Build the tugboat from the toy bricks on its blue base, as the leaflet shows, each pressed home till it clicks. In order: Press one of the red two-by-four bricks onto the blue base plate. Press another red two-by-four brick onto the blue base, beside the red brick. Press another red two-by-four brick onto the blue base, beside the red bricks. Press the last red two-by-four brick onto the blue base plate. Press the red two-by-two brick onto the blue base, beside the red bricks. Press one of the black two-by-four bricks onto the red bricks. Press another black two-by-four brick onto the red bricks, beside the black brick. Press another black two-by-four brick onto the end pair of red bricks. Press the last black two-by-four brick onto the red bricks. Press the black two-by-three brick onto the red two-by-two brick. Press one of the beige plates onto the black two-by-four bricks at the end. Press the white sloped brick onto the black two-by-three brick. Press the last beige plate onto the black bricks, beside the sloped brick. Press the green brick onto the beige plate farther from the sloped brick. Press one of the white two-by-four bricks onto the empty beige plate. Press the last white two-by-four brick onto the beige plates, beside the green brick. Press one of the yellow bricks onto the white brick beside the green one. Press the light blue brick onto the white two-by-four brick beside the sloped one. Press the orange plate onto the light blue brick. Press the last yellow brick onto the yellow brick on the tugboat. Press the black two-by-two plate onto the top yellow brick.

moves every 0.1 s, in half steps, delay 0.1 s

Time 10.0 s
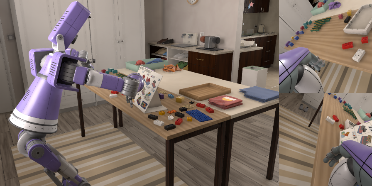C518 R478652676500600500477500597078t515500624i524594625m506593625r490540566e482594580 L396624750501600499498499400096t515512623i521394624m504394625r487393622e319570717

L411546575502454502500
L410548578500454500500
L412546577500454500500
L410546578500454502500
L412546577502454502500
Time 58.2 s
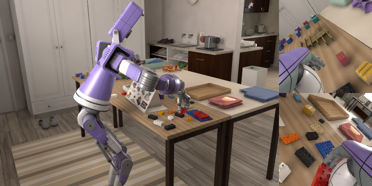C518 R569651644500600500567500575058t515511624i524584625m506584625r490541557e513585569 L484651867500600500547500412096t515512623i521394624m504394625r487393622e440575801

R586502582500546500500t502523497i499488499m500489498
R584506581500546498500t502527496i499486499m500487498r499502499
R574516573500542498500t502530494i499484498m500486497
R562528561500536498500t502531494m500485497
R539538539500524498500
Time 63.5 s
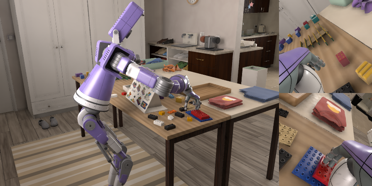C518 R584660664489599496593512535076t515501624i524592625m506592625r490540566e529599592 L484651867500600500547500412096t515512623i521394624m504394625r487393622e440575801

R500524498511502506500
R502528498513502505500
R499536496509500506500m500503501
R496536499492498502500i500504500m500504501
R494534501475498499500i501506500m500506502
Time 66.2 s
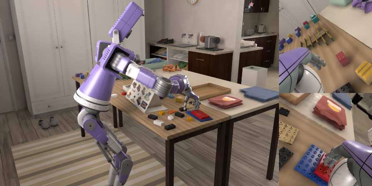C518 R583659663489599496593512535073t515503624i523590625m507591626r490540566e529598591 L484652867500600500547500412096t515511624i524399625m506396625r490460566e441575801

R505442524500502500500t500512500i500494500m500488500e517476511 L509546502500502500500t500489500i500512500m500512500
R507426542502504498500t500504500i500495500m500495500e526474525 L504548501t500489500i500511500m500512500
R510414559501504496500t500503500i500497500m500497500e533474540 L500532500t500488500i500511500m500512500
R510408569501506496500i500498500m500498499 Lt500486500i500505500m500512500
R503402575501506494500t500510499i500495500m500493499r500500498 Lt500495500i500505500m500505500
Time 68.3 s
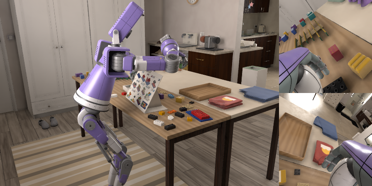C518 R569595709500600500597500523047t515516624i523577625m507578625r490540566e546574632 L485662867500600500546500411046t515484624i523422625m506422625r490460567e445579801

L502530498
L500528500
L500518500
hold
hold
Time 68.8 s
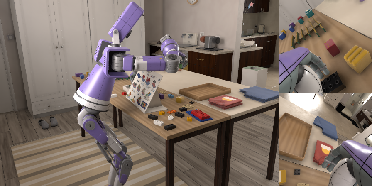C518 R569595709500600500597500523047t515516624i523577625m507578625r490540566e546574632 L485668867500600500546500411046t515484624i523422625m506422625r490460567e448582800

hold
Lt500494500i500505500m500505500
Lt500489500i500511500m500511500
Lt500488500i500511500m500511500
Lt500496500i500505500m500504500
Lt501491498i500503499m500503499r500500498
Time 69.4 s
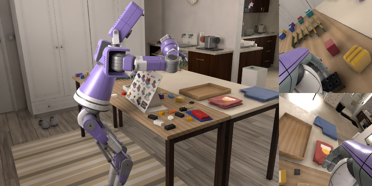C518 R569595709500600500597500523047t515516624i523577625m507578625r490540566e546574632 L485668867500600500546500411029t515475625i524431625m506431625r490460567e448582800

Lt502477492i499510497m500509496r500500497
Lt504465485i498516494m500516493r500500497
Lt503467486i498517494r500500497
L500490500t503467486i498519494m499518493r500500497
L500472500r500500497
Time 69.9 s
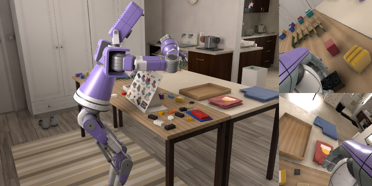C518 R569595709500600500597500523047t515516624i523577625m507578625r490540566e546574632 L485667867500600500546500411025t516472624i524431625m507431625r490460562e448582800

L501448496500508500500r500500497
L503430485500522502500
L510422467500536500500r500499497
L520428449500546500500
L527438433498552500500
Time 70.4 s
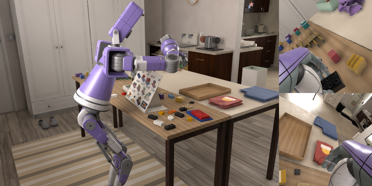C518 R569595709500600500597500523047t515516624i523577625m507578625r490540566e546574632 L488650861500600501524501403025t515472624i524432625m507432625r490459557e432573801

L531448420498556500500t504468487i497518495r500499499
L530456416498556500500
L531460414498556500500
L533462414498554500500t503469488i498517495m499516494r500499499
L534464415498554498500t503470488e463496491
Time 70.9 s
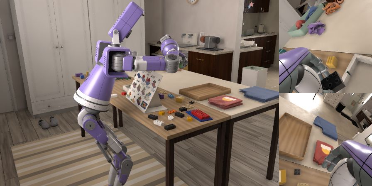C518 R569595709500600500597500523047t515516624i523577625m507578625r490540566e546574632 L496638839499600501474501403025t516472624i523432625m506432625r490458556e418569798

L528468427498544498500e474502491
L521476443498530500500t502471489i498516495m500515494
L514486460498516500500
L507494482
hold
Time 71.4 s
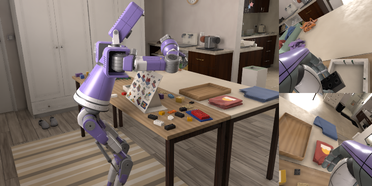C518 R569595709500600500597500523047t515516624i523577625m507578625r490540566e546574632 L501632826500600500452500412025t516472624i523432625m507432625r490457556e414569797

hold
B500500501
B497503508
B492508521
B485515536
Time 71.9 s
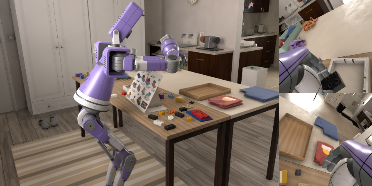C518 R568595712500600500597500525047t515516624i523577625m507578625r490540566e545574636 L496632828500600500454500411025t516472624i523432625m507432625r490457556e409569797

L495500503 B478520549
B473524560
B470527568
B468529574
B467529576
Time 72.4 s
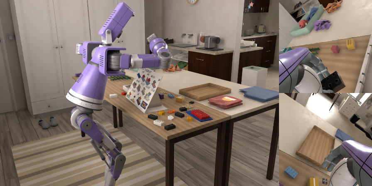C518 R538595748500600500589500546047t515516624i523577625m507578625r490540566e533574667 L442632844500600500475500403025t516472624i523432625m507432625r490457556e365569794

B468528574
B470527569
B475523559
B479519549
B484514537
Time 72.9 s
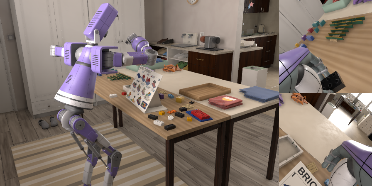C518 R498595776500600500576500566047t515516624i523577625m507578625r490540566e514574697 L383632847500600500499500400025t516472624i523432625m507432625r490457556e320569781

B490509523
hold
hold
hold
hold
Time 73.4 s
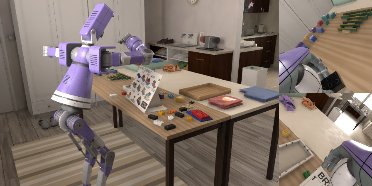C518 R492595780500600500573500568047t515516624i523577625m507578625r490540566e510574702 L374632846500600500503500400025t516472624i523432625m507432625r490457556e313569778

hold
hold
hold
hold
hold
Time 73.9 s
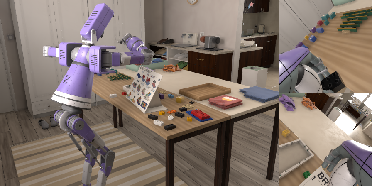C518 R492595780500600500573500569047t515516624i523577625m507578625r490540566e510574702 L373632846500600500503500400025t516472624i523432625m507432625r490457556e313569778

R485516499
R471536498e498506502
R454560497e497510505
R442576498e488526513
R431594504e478546523
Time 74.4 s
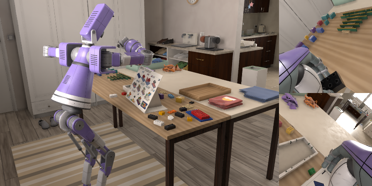C518 R483607779500600500573500568047t515516624i523578625m507578625r490540566e508578703 L373632846500600500503500400025t516472624i523432625m507432625r490457556e313569777

R427604511e469556529
R430614518e462560532
R437614529e456558534
R450614543e450556535
R460610553e446552534
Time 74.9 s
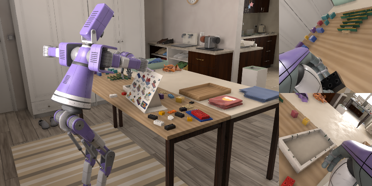C518 R466636786500600500573500568047t515516624i523578625m507578625r490540566e498593712 L373632846500600500503500400025t516472624i523432625m507432625r490457556e313569778

R470606551
R478600541
R489582525
R496562511 Lt502472489i499515495m498515494
R500532502
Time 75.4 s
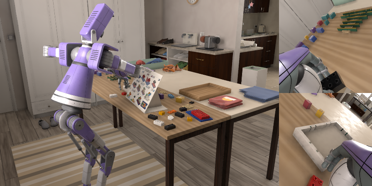C518 R460660795500600500573500568047t515516624i523578625m507578625r490540566e486604716 L373632846500600500503500400025t516472624i523432625m506432625r490457556e313569778

hold
Lt502470489i498516496
hold
R500502502 Lt503469488i498516495m500516493
R500514502
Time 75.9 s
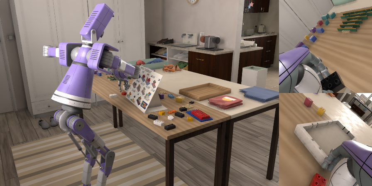C518 R460661795500600500573500569047t515516624i523578625m507578625r490540566e486605716 L373632846500600500503500400025t515473624i523432625m505432625r490457556e313569778

R500526500 Lt503470489i499516495m500515494
R500530500
R502528498
R504526497498502500500m500502501
hold
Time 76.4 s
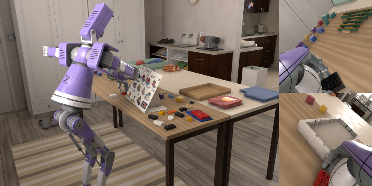C518 R459667795501600501573499569045t515516624i523578625m507574624r490540566e484607716 L373632846500600500503500400026t515473624i524432625m505432625r490457556e313569778

Rm499505502
Rm499506502 Lt503471489i498514495
Rt500503500i500498500m499501501
R504504497t500504500m500499500
R501502496t501513498i500494499m500494498r500500498 Lt503470488i498515495m500515494
Rt501522495i499489498m499490497r500500497 Lt504468488i498516496m500516494
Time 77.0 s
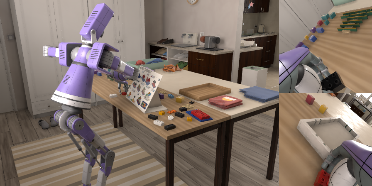C518 R460667795501600501573499568040t515519624i523576625m507573625r490540566e484608715 L373632846500600500503500400026t515473624i524432625m505432625r490457556e313569778

R500500498t501521495i499489498m499490497r500500497
Rt499493501i501502501m500504501r500500502
R500502500t499490502i501503501m501505502
Rt499490502i501503501m501506502 Lt503470489i498516495m500515494
R500502500t500496501m500502501
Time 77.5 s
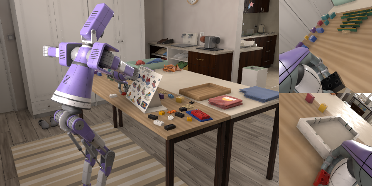C518 R460667794500600500573500568037t515521624i524573625m506573625r490540566e484608715 L373632846500600500503500400025t515473624i524432625m506432625r490457556e313569778

R500502500t500501500 Lt503472489i498515495
Rm500501500
Ri500499500
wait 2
R502500500 Lt503470489
R504500497m500501499
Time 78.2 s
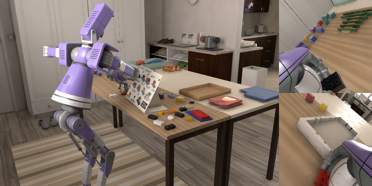C518 R459668794500600500573500568038t515520625i524573626m507573626r490540566e484608715 L373632846500600500503500400026t515473624i524433625m506432625r490457556e313569778

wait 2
Rm499502500
hold
Rt500503500i500496500m499499501
Rt500506500i500494500m500493501
Ri500494500m500491501
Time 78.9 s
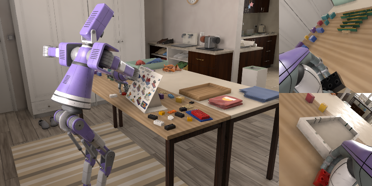C518 R460668794501600500573499568032t515523625i524570626m506571625r490540566e484608715 L373632846500600500503500400026t515473624i524433625m506432625r490457556e313569778

Rt500505500i500494500m500495500
Rt501507499i499496499m500497499
Rt502522494i498490497m500492496r500500498
R498498500t504534487i497485494m499485493r500500497
R500480500t504534486i498484494r500500497
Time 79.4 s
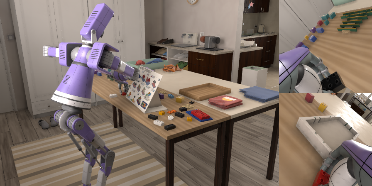C518 R460667794500600500573500568026t515526624i523567625m506566625r490540564e484608715 L373632846500600500503500400026t515473624i524433625m506432625r490457556e313569778

R502454498500498500500t504534487i498482494m499484493r500500497 Lt504470489
R506428491500496500500t503534487i498481494m500483493r500500497
R509408486500496500500r500500497e536456497
R514394479498494500500t503532488i498483495m499484494r500500497e542448495
R517384474498492500500t503530489i498485495m498486494r500501497e543444491
